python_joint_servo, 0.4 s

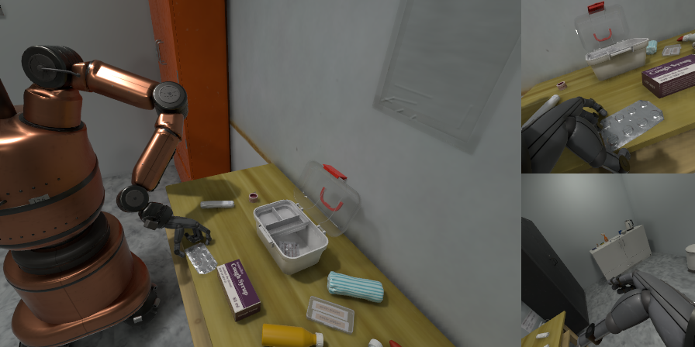R joints -20 35 -1 137 16 -62 62, 503 1 360, 62 73 -29, 74 -66 -11, 81, tips 13 -10 103, 18 89 104, 3 90 105, -11 90 102. L joints -113 -83 -136 102 24 -82 -6, 454 420 5, 51 10 -85, 18 -98 -1, 41, tips 13 -3 98, 13 -76 98, 5 -37 62, -8 -34 55. Torso joints 152. Camera 985 345 589, -75 38 -54, 43 90 3
right.servo_j([-0.355, 0.603, -0.020, 2.385, 0.275, -1.075, 1.080])
right.gripper.move(0.081)
right.move_thumb(0.013, -0.010, 0.103)
right.move_index(0.018, 0.089, 0.104)
right.move_middle(0.003, 0.090, 0.105)
right.move_ring(-0.011, 0.090, 0.102)
left.servo_j([-1.970, -1.452, -2.378, 1.788, 0.411, -1.436, -0.104])
left.gripper.move(0.041)
left.move_thumb(0.013, -0.003, 0.098)
left.move_index(0.013, -0.076, 0.098)
left.move_middle(0.005, -0.037, 0.062)
left.move_ring(-0.008, -0.034, 0.055)
torso.move(0.152)

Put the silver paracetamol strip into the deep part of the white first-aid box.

right.servo_j([-0.356, 0.602, -0.020, 2.384, 0.276, -1.073, 1.079])
left.servo_j([-1.971, -1.460, -2.382, 1.777, 0.411, -1.427, -0.103])
left.gripper.move(0.036)
left.move_thumb(0.013, -0.007, 0.093)
left.move_index(0.013, -0.071, 0.093)
left.move_middle(0.005, -0.037, 0.061)
left.move_ring(-0.008, -0.034, 0.056)
